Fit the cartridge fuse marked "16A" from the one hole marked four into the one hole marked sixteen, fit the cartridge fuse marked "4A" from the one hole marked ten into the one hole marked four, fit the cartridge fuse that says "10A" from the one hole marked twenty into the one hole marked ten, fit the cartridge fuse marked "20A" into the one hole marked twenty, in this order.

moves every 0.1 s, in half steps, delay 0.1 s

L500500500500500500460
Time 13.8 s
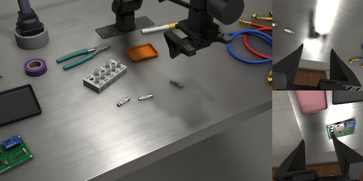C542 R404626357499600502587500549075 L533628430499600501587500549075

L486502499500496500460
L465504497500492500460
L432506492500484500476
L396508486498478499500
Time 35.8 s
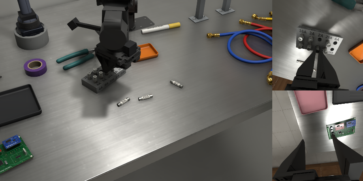C542 R404626357499600502587500549075 L483645433499600503560498580009

hold
hold
L500500500500500500500
hold
hold
hold
L500500500
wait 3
L500500500500500500510
hold
hold
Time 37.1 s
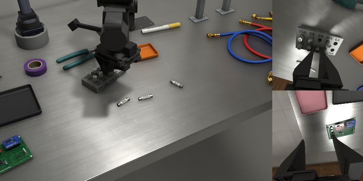C542 R404626357499600502587500549075 L482646433498600503560498580019

hold
L500496500
L500486500
L504474498500498500500
L510466490498492493500
L517468483493486485509
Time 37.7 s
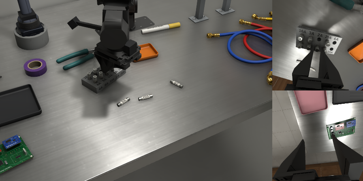C542 R404626357499600502587500549075 L483643433499600504560498580019

L527478477492478477500
L533490475493472472500
L535498473493470470500
L534502471493472470500
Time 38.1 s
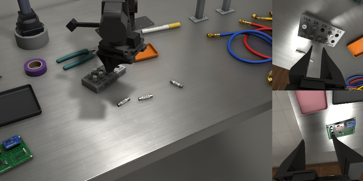C542 R404626357499600502587500549075 L486641430509600501550494586028

L534506471494472468500
L534508471495470469500
L536508472495470469500
L535506473493472470500
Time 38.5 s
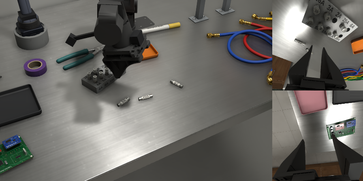C542 R404626357499600502587500549075 L493641424529596501531490595028

L535506473493472470500
L535506476494472468500
L535506476495470469500
L533506475494470468500
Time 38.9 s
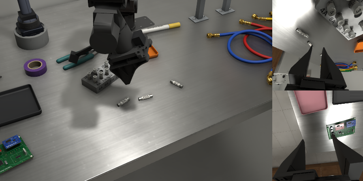C542 R404626357499600502587500549075 L499643420546589503513490599028

L533504475494470468500
L532506474493472470500
L531508475494474471500
L527510477496478475500
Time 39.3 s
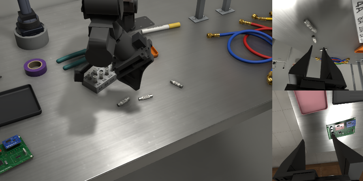C542 R404626357499600502587500549075 L505643416560579509493493600028

L520514483497482480500
L514518488496486485500
L508520493
L504518495499496494500
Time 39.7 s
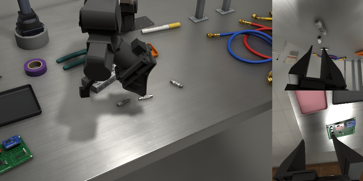C542 R404626357499600502587500549075 L508646413567573514482497598028

L501512496
hold
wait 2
L498510499
L497518500
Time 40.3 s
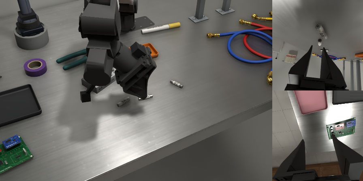C542 R404626357499600502587500549075 L508648413568572515481497598028

L498522503
L500524503501500498496
L502520501
L500518500500500500496
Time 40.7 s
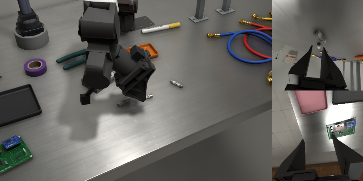C542 R404626357499600502587500549075 L508650413568572515481497598024

hold
L499510502
L499508502501500498494
hold
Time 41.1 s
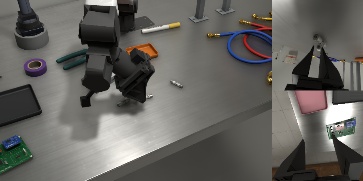C542 R404626357499600502587500549075 L508652413568572515481498598020

hold
L501508498500500500500
L501508498500500500496
hold
L498508499500500500495
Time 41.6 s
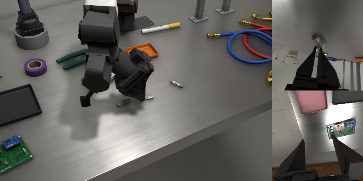C542 R404626357499600502587500549075 L508652414568572515481497598010

hold
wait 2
L500494500499500502500
L499478502498500506500
L491468508497500515500
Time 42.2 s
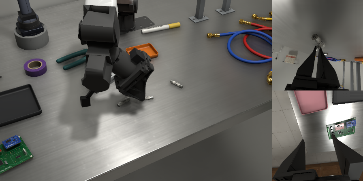C542 R404626357499600502587500549075 L508652414568572515481497598009

L485462517495500524500
L479464525492500534500
L476472529493502540500
L473478533494502542500
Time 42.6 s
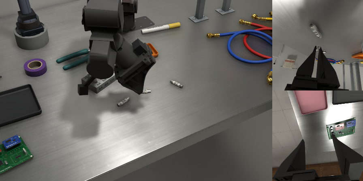C542 R404626357499600502587500549075 L506647416559580514482497598009

L475482534494502545500
L475484534494500545500
L473482533492500544500
L472482531492500544500
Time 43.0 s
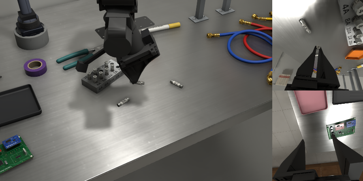C542 R404626357499600502587500549075 L502643421537592511483496598009

L472480534491502546500
L473480533491500546500
L473480533491500546500
L473480533492500544500
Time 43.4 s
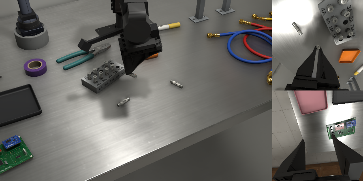C542 R404626357499600502587500549075 L498641426514599507484495599009

L473480533492502544500
L473480533492502544500
L473480533491500546500
L473480533492500544500
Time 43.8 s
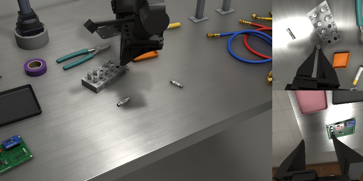C542 R404626357499600502587500549075 L493637433485599503486495599009

L473480533492500544500
L477484531493500540500
L483492527494500535500
L490506520495500526500
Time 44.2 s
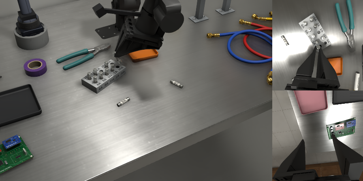C542 R404626357499600502587500549075 L489635438461592499487496599009

L495516514
L498522509498500509500
L501520506
L503514502
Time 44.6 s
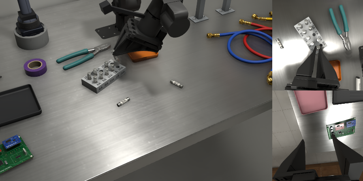C542 R404626357499600502587500549075 L487636441451587497488497599009

hold
hold
hold
L502510501
L504516501
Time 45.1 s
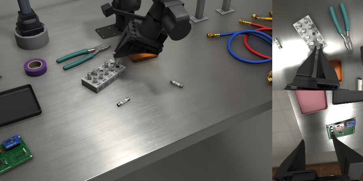C542 R404626357499600502587500549075 L488638441450587497488497599009

L503518500
L500514500
L499512502
L499510502
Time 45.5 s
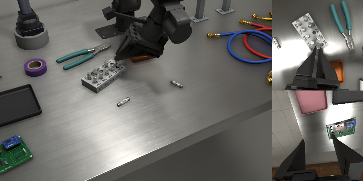C542 R404626357499600502587500549075 L488640441450587497488497599009

L496508499
L494510501
L494512501
L494512501502500501500
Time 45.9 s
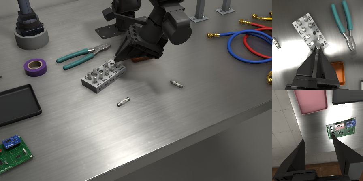C542 R404626357499600502587500549075 L488641441449586496487497599009

L500510500501500513500
L504508498498500523500
L508508496498500533500
L514510495497500535500
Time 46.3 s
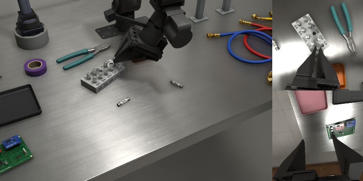C542 R404626357499600502587500549075 L488642440446584495487497599009

L514512495496500532500
L512514497497500525500
L510514497
L507514498
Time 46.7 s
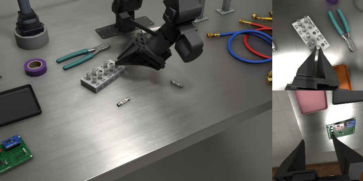C542 R404626357499600502587500549075 L489643440429570494488496599009

L504512498
hold
L504508498
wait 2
L500500500500500500500
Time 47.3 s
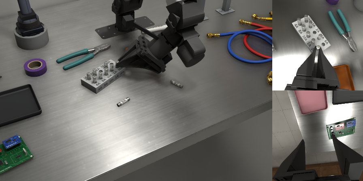C542 R404626357499600502587500549075 L489644440427568494488495599009

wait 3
L500500500500500500510
L500500500500500500505
hold
hold
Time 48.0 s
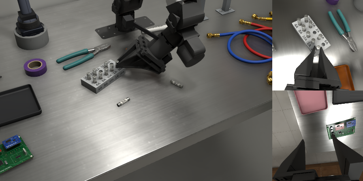C542 R404626357499600502587500549075 L489644440427568494488495599014

L503498500
L503492500498500499500
L506478499
L507460498
L514442498
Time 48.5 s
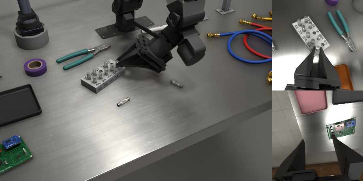C542 R404626357499600502587500549075 L490643440427568494488495599014

L527434500
L538434503500500500540
L536444505500500500540
L529454504498500499540
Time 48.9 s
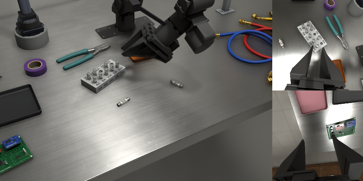C542 R404626357499600502587500549075 L494632440427568494488496599035

L522464504498500499529
L518474503
L510484503
hold
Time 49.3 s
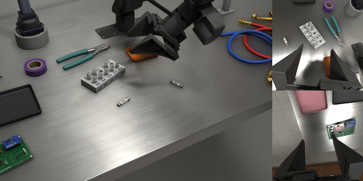C542 R404626357499600502587500549075 L498627440427568493487496599075

hold
hold
hold
hold
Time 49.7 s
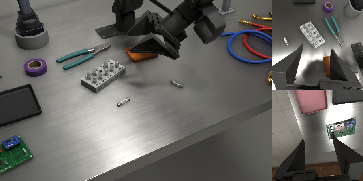C542 R404626357499600502587500549075 L498627441427568494487496599075

hold
hold
hold
hold
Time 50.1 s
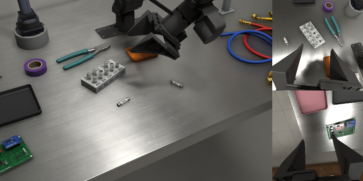C542 R404626357499600502587500549075 L498627441427568493487496599075

done
